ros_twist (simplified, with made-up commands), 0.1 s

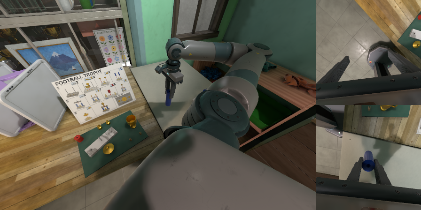R 303 -482 269, 0 0 -100, 89 -45 0, 35. L 410 365 396, 0 0 -100, 37 -93 0, 128. Base. Head -55 50. Camera 97 -64 713, 37 -53 -76, -82 -57 0

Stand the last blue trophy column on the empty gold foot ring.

right_twist: {linear: {x: -0.108, y: -0.253, z: 0.040}, angular: {x: 0.00, y: 0.00, z: 0.00}}
right_gripper: {position: 0.026}
left_twist: {linear: {x: 0.000, y: 0.000, z: 0.000}, angular: {x: 0.00, y: 0.00, z: 0.00}}
left_gripper: {position: 0.128}
cmd_vel: {linear: {x: 0.000, y: 0.000}, angular: {z: 0.00}}
head: {pan: 0.00, tilt: 0.00}
